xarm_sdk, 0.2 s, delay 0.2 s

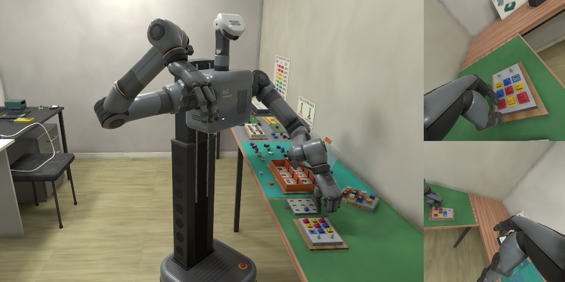R 351 -458 435, 0 0 -100, 100 0 0, 96, tips 17 -13 122, 29 106 123, 6 107 125, -18 107 121. L 584 -63 50, -6 5 -100, -91 40 7, 6, tips 17 -29 124, 25 -59 123, 6 -43 74, -13 -40 67. Base. Camera 917 -1037 644, -62 71 -34, 74 67 2
right.set_servo_cartesian([350.9, -458.4, 434.6, 179.9, 0.0, 90.0])
right.set_gripper_position(850)
right.move_thumb(16.8, -12.7, 121.9)
right.move_index(29.1, 106.0, 123.5)
right.move_middle(5.6, 107.0, 124.6)
right.move_ring(-18.0, 106.8, 121.1)
left.set_servo_cartesian([583.9, -63.2, 49.7, 175.8, 1.4, -113.8])
left.set_gripper_position(51)
left.move_thumb(16.9, -29.1, 123.6)
left.move_index(24.7, -59.4, 123.4)
left.move_middle(5.6, -43.3, 74.2)
left.move_ring(-13.1, -40.4, 66.7)
base.move(0.0, 0.0, 0.0)

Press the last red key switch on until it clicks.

right.set_servo_cartesian([353.4, -459.2, 434.0, 180.0, 0.0, 90.0])
left.set_servo_cartesian([580.8, -61.7, 61.2, 174.2, 1.7, -113.9])
left.set_gripper_position(98)
left.move_thumb(17.0, -29.0, 123.6)
left.move_index(25.8, -69.8, 126.6)
left.move_middle(5.6, -43.3, 74.3)
left.move_ring(-13.2, -40.5, 66.2)
